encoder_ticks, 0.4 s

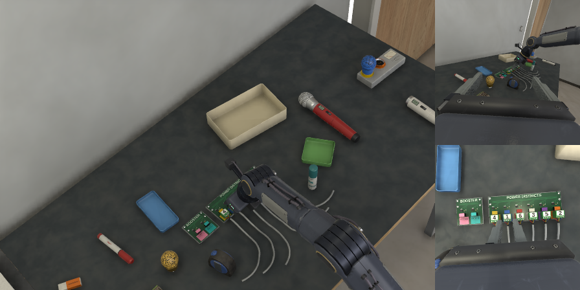R joints -36 62 -36 58 19 47 167, 684 -6 57, 39 14 -91, 35 -94 0, 23. L joints 54 0 4 130 81 75 40, 394 293 202, 80 -59 -9, -58 -81 7, 110. Torso joints 403. Base. Camera -189 311 1531, 58 -19 -79, -41 -91 -8
1644,2757,1634,2710,2262,2580,3945,23,2663,2046,2091,3523,2973,2896,2499,110,403,0,0,2048

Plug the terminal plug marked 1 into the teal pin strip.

1667,2807,1639,2653,2269,2581,3957,23,2663,2046,2091,3523,2972,2897,2498,110,403,0,0,2048
